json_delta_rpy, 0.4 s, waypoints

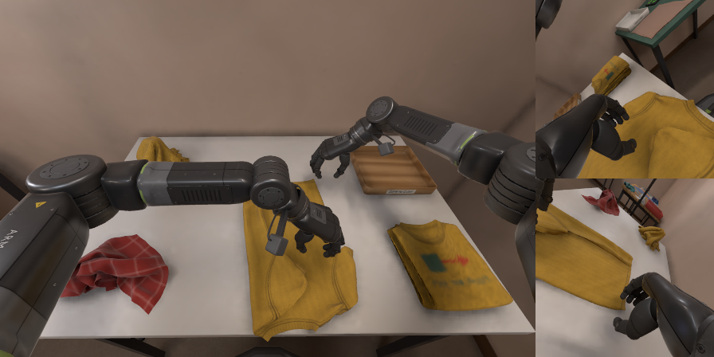R 599 -182 861, 0 0 -100, 7 100 0, 35, tips 15 21 124, 21 71 125, 4 72 125, -13 73 121, -28 74 109. L 351 -107 870, 0 0 -100, 10 100 0, 36, tips 15 -21 124, 21 -73 125, 4 -73 125, -13 -74 122, -27 -75 110. Base. Head 0 42. Camera 112 -1 1348, 69 0 -72, 0 -100 0

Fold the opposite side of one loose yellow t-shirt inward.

{"right": {"position": {"x": 25.9, "y": 41.2, "z": -45.4}, "rotation": {"roll": -0.4, "pitch": -0.3, "yaw": 7.1}, "thumb": {"thumb_x": 0.2, "thumb_y": -0.1, "thumb_z": 0.0}, "index": {"index_x": 0.0, "index_y": 0.1, "index_z": 0.0}, "middle": {"middle_x": 0.0, "middle_y": 0.1, "middle_z": 0.0}, "ring": {"ring_x": 0.0, "ring_y": 0.1, "ring_z": 0.0}, "little": {"little_x": 0.0, "little_y": 0.2, "little_z": 0.0}}, "left": {"position": {"x": -37.1, "y": -86.2, "z": -49.6}, "rotation": {"roll": -0.2, "pitch": 0.0, "yaw": -2.8}, "thumb": {"thumb_x": 0.2, "thumb_y": -0.1, "thumb_z": 0.0}, "index": {"index_x": 0.0, "index_y": 0.2, "index_z": 0.0}, "middle": {"middle_x": 0.0, "middle_y": -0.1, "middle_z": 0.0}, "ring": {"ring_x": 0.0, "ring_y": -0.1, "ring_z": 0.0}, "little": {"little_x": 0.1, "little_y": -0.2, "little_z": 0.0}}, "base": {"forward": -0.2, "left": 0.0, "turn_left": 0.0}, "head": {"pan": -0.2, "tilt": 0.0}}
